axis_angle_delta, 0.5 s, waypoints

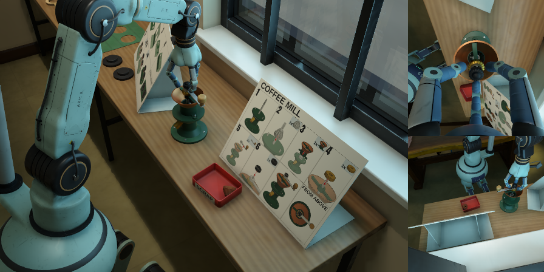R 462 41 207, 1 0 -100, 63 -78 0, 42, tips 0 -29 147, 25 14 146, -25 15 146. Camera -315 -752 988, 54 50 -67, 68 -74 -1

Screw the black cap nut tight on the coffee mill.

position: 0.0 0.0 0.0; rotation: -0.01 -0.01 1.00 59.4; gripper: 4.2; thumb: 0.0 -0.1 0.0; index: 0.0 0.0 0.0; middle: 0.0 0.0 0.0
